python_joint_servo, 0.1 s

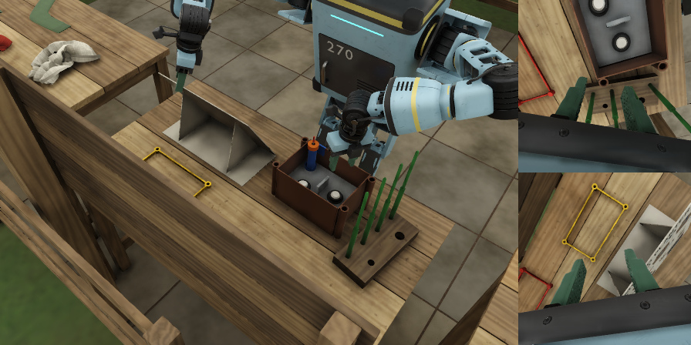R joints 124 56 -105 105 -96 91 -87, 495 -350 394, 21 -23 -95, -71 -70 1, 53. L joints 129 38 -124 119 105 -63 -51, 388 164 302, -3 -7 -100, -85 52 -1, 47. Torso joints 496. Base. Camera 1146 498 1195, -50 -42 -76, -64 77 0
right.servo_j([2.159, 0.971, -1.828, 1.831, -1.676, 1.593, -1.521])
right.gripper.move(0.053)
left.servo_j([2.259, 0.668, -2.161, 2.070, 1.826, -1.098, -0.892])
left.gripper.move(0.047)
torso.move(0.496)
base.move(0.000, 0.000, 0.000)

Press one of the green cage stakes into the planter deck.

left.servo_j([2.286, 0.739, -2.135, 1.976, 1.871, -1.220, -1.175])
